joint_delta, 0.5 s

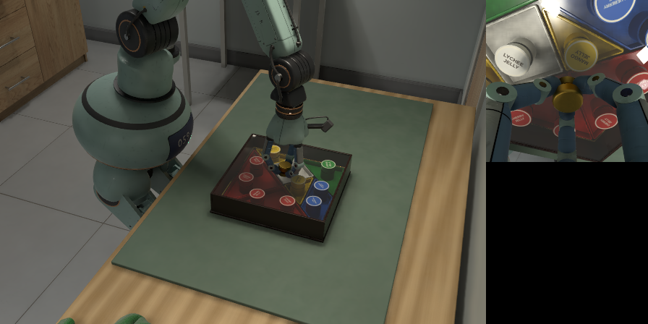R joints 19 22 116 3 32 74, 390 -147 81, 0 -3 -100, -8 -100 3, 16, tips 0 -16 144, 13 8 145, -14 8 145. Torso joints 239. Base. Camera 675 -1141 857, -29 75 -59, 93 37 0

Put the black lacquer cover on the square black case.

R500498500500502500507t500496500i504502500m496502500
